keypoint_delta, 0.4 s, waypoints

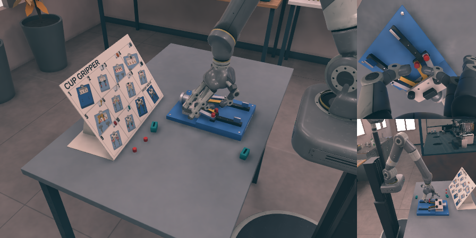R 149 676 945, 0 100 0, -94 0 -33, 22, tips 0 -24 158, 30 116 164, 0 21 160, -30 117 164. Base. Camera 750, 0 61 79, 100 0 0

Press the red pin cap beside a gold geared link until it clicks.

R517499506504500503495500500t500500500i500509493m500500500r500507494 B500500500
